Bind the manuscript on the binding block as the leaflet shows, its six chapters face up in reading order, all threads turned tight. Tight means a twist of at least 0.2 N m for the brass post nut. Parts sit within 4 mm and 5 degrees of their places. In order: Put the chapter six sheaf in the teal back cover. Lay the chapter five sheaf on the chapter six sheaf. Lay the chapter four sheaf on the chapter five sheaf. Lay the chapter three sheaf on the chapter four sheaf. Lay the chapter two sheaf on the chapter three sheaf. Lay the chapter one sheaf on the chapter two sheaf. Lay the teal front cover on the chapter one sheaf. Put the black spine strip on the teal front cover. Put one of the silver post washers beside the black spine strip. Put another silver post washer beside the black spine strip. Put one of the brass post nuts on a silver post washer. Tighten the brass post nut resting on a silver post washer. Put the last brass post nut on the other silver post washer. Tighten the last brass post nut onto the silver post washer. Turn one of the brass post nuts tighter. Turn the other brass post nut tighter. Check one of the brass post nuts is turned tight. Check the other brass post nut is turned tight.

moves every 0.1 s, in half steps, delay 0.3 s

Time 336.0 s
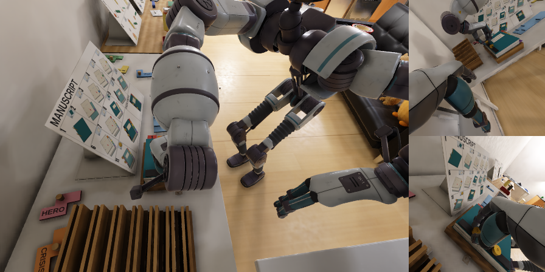C550 R481629323496600508461492592015t521540653i534576655m509576654e495551402 L574615295500600500599500512119t522514652i530370654m506370654e710554322

R500498500500504500500
R500498500500510500500
R501498498500516500500e512502490
R501500498500520500500e519496486
R502498499500522500500e521492485
R502500499500524500500e517498489
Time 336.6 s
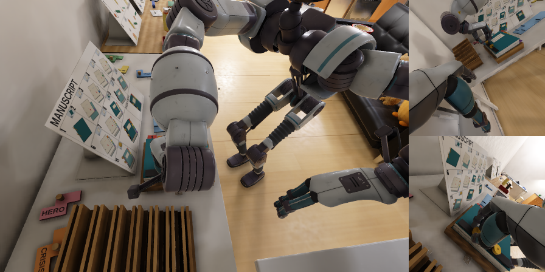C550 R481629323497600508465492593014t521541653i535575655m509576654e495552402 L574616295500600500599500512119t522514652i530370654m506370654e710554322

R502500499500524500500t507530488m499484492e517500487
R502498499499522498500e514500490
R502500499500522500500e517500487
R502500499500524500500e516502489
R502498499500524500500e516500489
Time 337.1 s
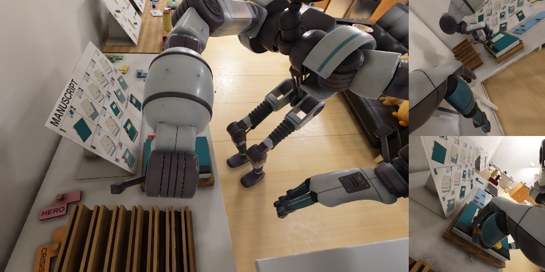C550 R481629323498600508485492599015t519541653i535574655m509577655e499551399 L574615295500600500599500512119t522514652i530370654m506370654e710554322

R504498499499522498500e513502488
R504500499500522500500e513504488
R504500501500524500500t507529489m498482492e512502492
R504498501500524500500e512500492
R504498501499522498500e510500491
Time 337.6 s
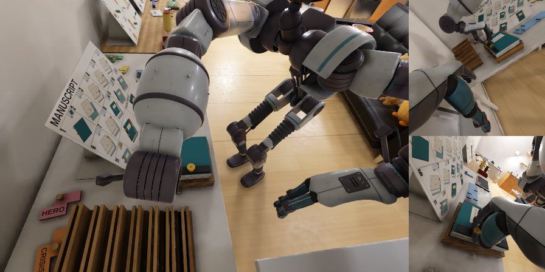C550 R481629323500600508506492599013t520542652i535573655m509577655e503551396 L574615295500600500599500512119t522514652i530370654m506370654e710554322

R504498501499522498500
R504498501500524500500e505504496
R504498501500522500500t510529489i496485494m500485493
R504498501500514500500
R502498499500498500500t512529489
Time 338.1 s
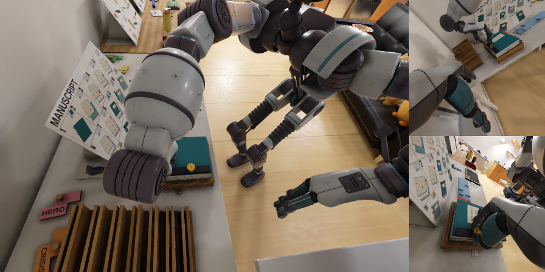C550 R480629323502600508526492596012t518542652i535573654m508575654e505552394 L574616295500600500599500512119t522514652i530370654m506370654e710554322

hold
hold
Rt513530489m499484493
hold
hold
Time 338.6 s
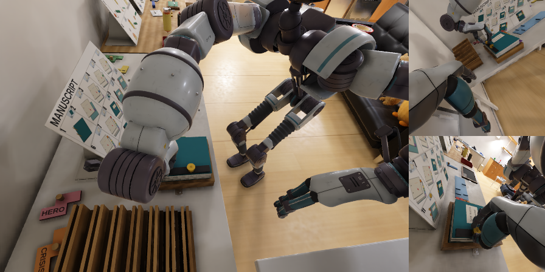C550 R480629323502600507531492595012t518542652i535572654m509576654e506552394 L574615295500600500599500512119t522514652i530370654m506370654e710555322

R504500501500512500500
R505500503499524498500
R507500502499520498500t514530488
R506500500
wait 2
R502500499500500500500t516531487i495485493m498483492
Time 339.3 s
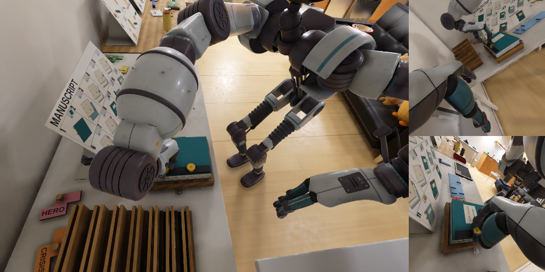C550 R480629323503600507540493591012t518542652i535572654m509576654e504553395 L574616295500600500599500512119t522514652i530370654m506370654e710555322

hold
hold
hold
R502500499500500500500
Rt517530488i496484494
